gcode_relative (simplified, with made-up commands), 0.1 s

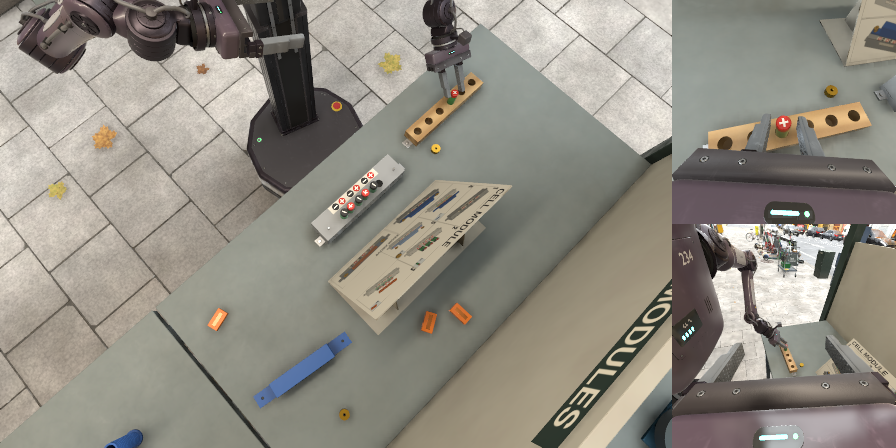R 306 -102 1369, 3 95 -33, 99 3 16, 110. L 351 346 902, 73 1 -69, 1 -100 0, 34. Base. Camera 808 -242 1976, -23 11 -97, 43 90 0

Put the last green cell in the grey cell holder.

T2 G91 G1 X1.0 Y0.0 Z-2.7
